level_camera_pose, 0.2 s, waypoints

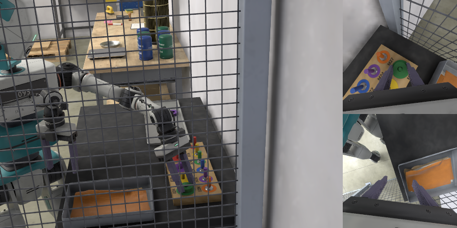R -413 768 1348, 0 100 0, 94 0 -33, 90. L 14 855 1336, 30 91 -28, -69 0 -72, 47. Base. Camera 1756, -2 40 92, 100 5 0
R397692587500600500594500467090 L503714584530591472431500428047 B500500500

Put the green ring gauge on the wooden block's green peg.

L503714584530591472431500428037
